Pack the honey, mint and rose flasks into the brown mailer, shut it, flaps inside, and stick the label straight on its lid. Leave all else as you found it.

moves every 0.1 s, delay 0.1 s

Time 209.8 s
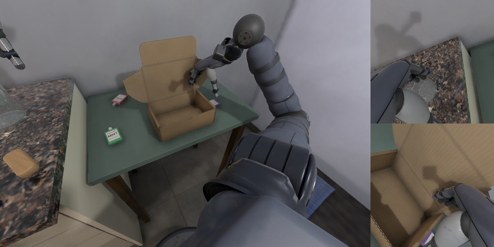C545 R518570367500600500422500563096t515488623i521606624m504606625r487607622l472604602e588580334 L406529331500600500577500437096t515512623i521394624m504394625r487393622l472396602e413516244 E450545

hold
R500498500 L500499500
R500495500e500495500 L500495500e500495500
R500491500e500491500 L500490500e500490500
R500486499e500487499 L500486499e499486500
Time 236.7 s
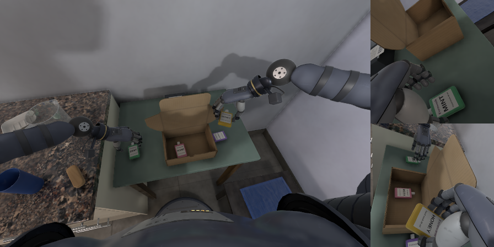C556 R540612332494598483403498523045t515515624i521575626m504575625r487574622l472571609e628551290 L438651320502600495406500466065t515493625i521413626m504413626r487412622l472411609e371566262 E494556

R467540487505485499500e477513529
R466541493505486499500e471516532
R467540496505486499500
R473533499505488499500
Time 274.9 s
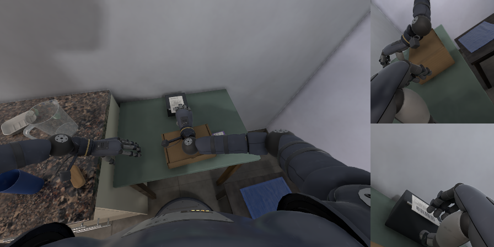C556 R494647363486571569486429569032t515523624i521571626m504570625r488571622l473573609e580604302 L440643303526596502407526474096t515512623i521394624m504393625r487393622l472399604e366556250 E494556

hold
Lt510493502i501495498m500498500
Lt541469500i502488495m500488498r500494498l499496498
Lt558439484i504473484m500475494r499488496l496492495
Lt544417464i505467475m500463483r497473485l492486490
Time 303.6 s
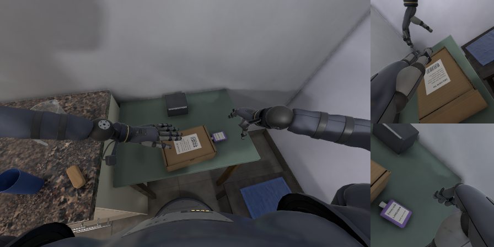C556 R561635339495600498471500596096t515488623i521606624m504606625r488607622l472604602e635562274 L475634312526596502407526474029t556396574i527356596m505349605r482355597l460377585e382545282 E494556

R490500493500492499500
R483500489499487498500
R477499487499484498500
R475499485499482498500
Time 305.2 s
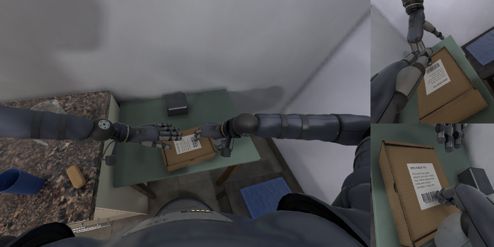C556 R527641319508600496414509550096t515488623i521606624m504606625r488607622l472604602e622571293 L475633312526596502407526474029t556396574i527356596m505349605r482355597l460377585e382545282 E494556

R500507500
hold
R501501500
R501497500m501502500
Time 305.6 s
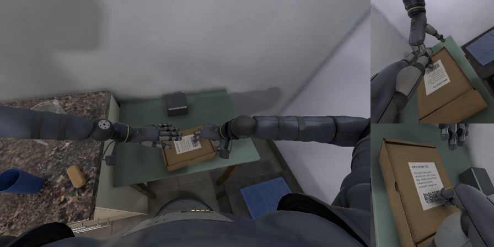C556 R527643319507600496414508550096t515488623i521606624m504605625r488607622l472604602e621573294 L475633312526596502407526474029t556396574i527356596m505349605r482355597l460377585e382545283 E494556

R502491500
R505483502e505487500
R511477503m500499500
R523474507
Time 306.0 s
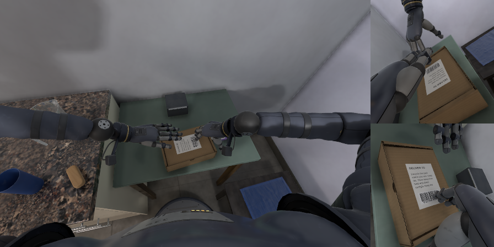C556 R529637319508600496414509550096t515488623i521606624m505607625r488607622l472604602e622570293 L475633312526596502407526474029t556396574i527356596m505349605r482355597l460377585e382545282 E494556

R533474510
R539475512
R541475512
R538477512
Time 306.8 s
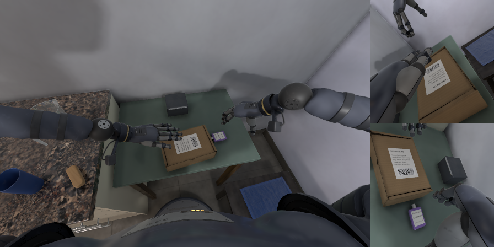C556 R555619328507600496414508550096t515488623i521606624m504606625r488607622l472604602e636554273 L475633312526596502407526474029t556396574i527356596m505349605r482355597l460377585e382545282 E494556

hold
hold
hold
hold
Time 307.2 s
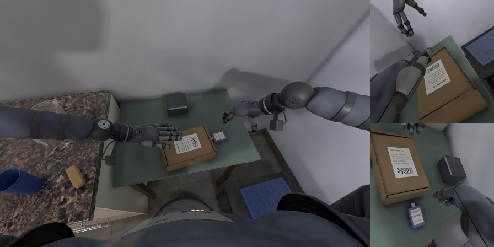C556 R556618328508600496414509550096t515488623i521606624m504606625r488607622l472604602e636554273 L475633312526596502407526474029t556396574i527356596m505349605r482355597l460377585e382545282 E494556

hold
hold
hold
hold
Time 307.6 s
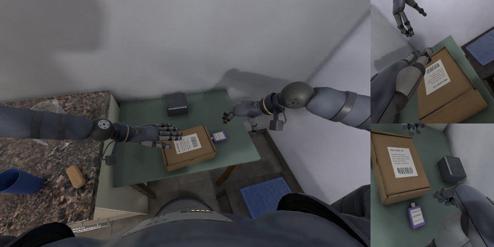C556 R556619328508600496414509550096t515488623i521606624m504606625r488607622l472604602e636554273 L475633312526596502407526474029t556396574i527356596m505349605r482355597l460377585e382545282 E494556

hold
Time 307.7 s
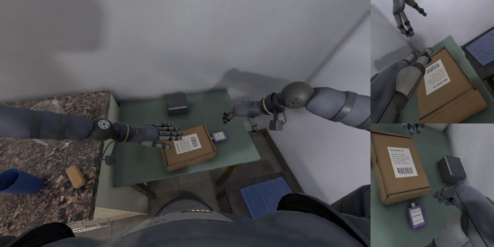C556 R556619328508600496414509550096t515488623i521606624m504606625r488607622l472604602e636554273 L475633312526596502407526474029t556396574i527356596m505349605r482355597l460377585e382545282 E494556

hold
hold
hold
hold
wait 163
done
